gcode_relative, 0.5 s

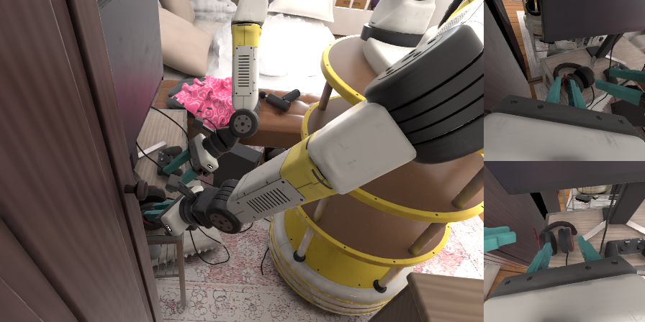R 674 156 122, 73 22 -65, 28 -96 0, 61. L 684 291 146, 66 -38 -64, -51 -86 -2, 18. Camera 533 724 734, -7 -73 -68, -99 -1 10

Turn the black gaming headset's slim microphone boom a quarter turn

T1 G91 G1 X-21.9 Y-4.2 Z36.6 A0.0 B0.0 C5.2 S67.7
T2 G91 G1 X-28.7 Y15.0 Z27.8 A0.1 B0.1 C0.3 S45.4
